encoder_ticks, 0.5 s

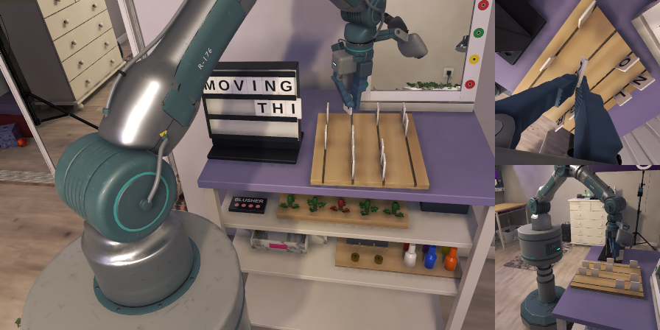R joints 4 49 75 5 54 120, 706 -35 121, 4 7 -100, 79 -61 -1, 3. Torso joints 162. Camera -179 -437 638, 60 54 -58, 61 -79 -11
2098,2601,2904,2104,2661,3415,3,162

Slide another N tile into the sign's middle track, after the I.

2104,2555,2955,2110,2675,3173,0,162
